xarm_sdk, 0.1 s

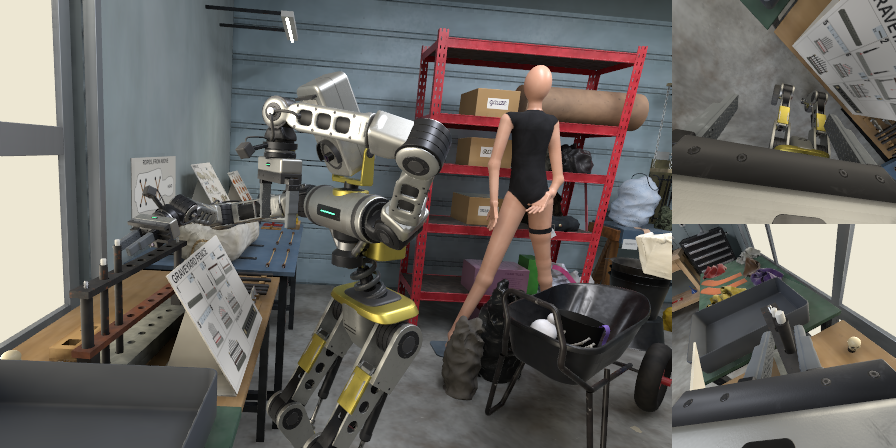R 610 -64 289, 74 58 -34, 62 -79 0, 27. L 357 188 398, 0 0 -100, 0 -100 0, 110. Base. Camera 733 967 541, -55 -82 -17, -83 55 7
right.set_servo_cartesian([610.5, -64.4, 288.9, 179.9, -70.1, 38.1])
right.set_gripper_position(206)
left.set_servo_cartesian([357.3, 187.7, 397.9, 180.0, 0.0, 0.0])
left.set_gripper_position(850)
base.move(0.0, 0.0, 0.0)

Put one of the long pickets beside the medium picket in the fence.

right.set_servo_cartesian([596.9, -74.7, 304.8, 180.0, -70.1, 38.0])
